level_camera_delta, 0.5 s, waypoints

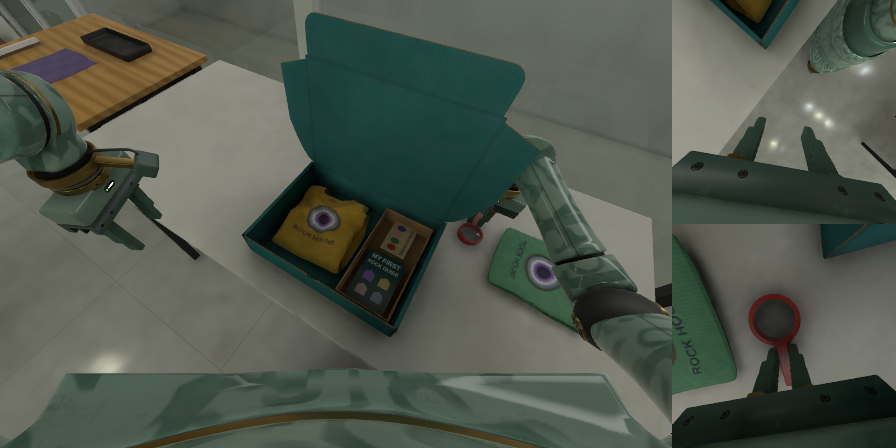R 358 545 363, 1 100 0, -85 1 53, 15. L -319 362 224, 0 100 0, -10 0 -100, 50. Base. Head 0 57. Camera 565, 0 84 54, 100 0 0

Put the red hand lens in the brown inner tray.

R571423475500500500496 L500500500 B500500500 E500499
